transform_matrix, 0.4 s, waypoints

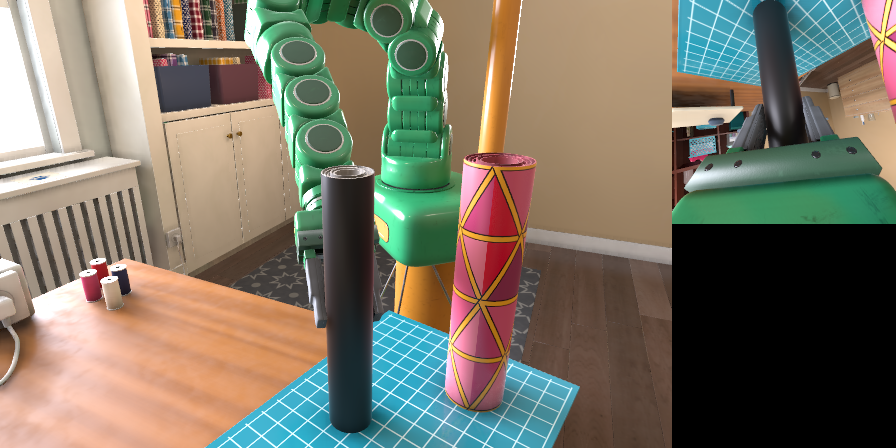R 406 566 148, 9 77 -63, -99 12 0, 51. Camera 533 965 409, -26 -90 -35, -96 28 -2
matrix: -0.076 -0.993 0.087 0.406 -0.626 0.116 0.771 0.566 -0.776 0.004 -0.630 0.148; gripper: 0.051

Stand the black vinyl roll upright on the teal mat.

matrix: -0.076 -0.993 0.087 0.406 -0.625 0.115 0.772 0.565 -0.777 0.004 -0.629 0.149; gripper: 0.076
